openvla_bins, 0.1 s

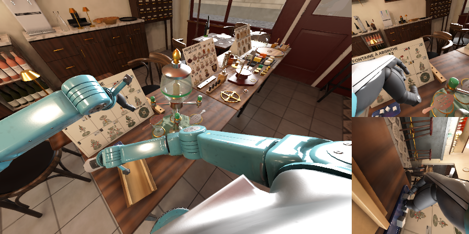R -361 203 562, -33 7 94, -87 37 -33, 3, tips 15 33 124, 15 60 126, 6 44 72. L -192 -51 483, 36 32 88, 72 50 -48, 25, tips 16 -19 106, 16 -74 108, 6 -44 74. Base. Camera 573, 0 -67 -74

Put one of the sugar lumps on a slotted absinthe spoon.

128 128 128 128 128 128 0 128 128 128 128 128 128 128 128 127 128 128 128 128 128 128 67 128 128 128 128 128 128 128 128 128 128 128 128
